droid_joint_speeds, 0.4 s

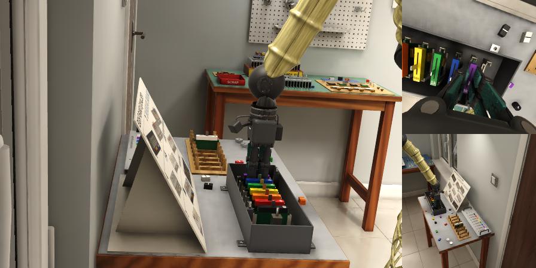R joints 135 2 -30 121 49 -26 -16, 566 -471 55, 0 0 -100, -81 -59 0, 12. Torso joints 602. Camera 1751 52 517, -83 -48 -28, -52 85 7

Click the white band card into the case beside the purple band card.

[0.00, 0.00, 0.00, 0.00, 0.00, 0.00, 0.00, 0.77, 0.000]
